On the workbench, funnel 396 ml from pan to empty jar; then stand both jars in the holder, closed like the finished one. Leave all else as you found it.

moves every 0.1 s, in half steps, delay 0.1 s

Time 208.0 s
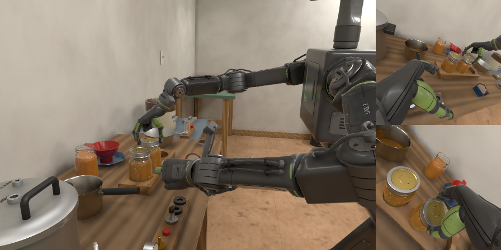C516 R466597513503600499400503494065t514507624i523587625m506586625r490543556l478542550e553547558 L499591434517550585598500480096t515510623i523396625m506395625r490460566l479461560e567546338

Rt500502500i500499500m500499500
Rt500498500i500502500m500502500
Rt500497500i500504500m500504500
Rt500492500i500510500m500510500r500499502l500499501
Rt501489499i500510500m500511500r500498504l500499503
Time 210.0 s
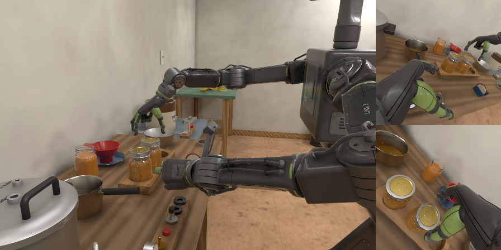C516 R465588513503600499400503494089t515495624i524599625m506598626r490541566l479539559e552543558 L499591434517550585598500480096t515510623i523396625m506395625r490460566l479461560e567545338

R502496502
hold
hold
B503498500
B511493500
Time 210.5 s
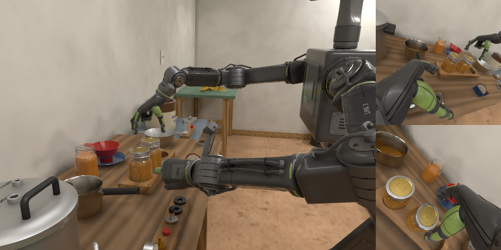C516 R465587513504600499400503494089t515495624i524599625m506598626r490541566l479539559e552542558 L499591434517550585598500480096t515510623i523396625m506395625r490460566l479461560e567545338

B524484501
B535476501
B543471501
B546470501
B543472501
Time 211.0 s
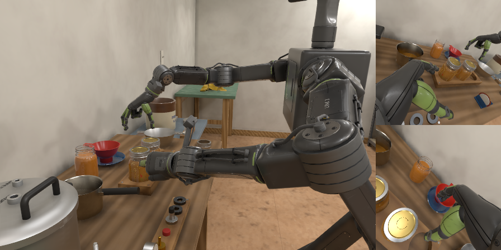C516 R451587527503600499400503493089t515495624i524599625m506598626r490541566l479539559e540542570 L485591449517550585598500481096t515510623i523396625m506395625r490460566l479461560e555546351

B535476501
B525483501
B512492500
hold
hold
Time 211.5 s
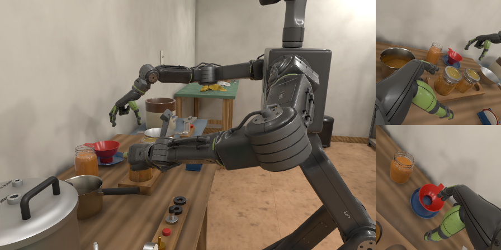C516 R439587540504600499400504493089t515495624i524599625m506598626r490541566l479539559e526542585 L473591461517551585598500481096t515510623i523396625m506395625r490460566l479461560e542545364

hold
hold
hold
hold
L502496502500500500500
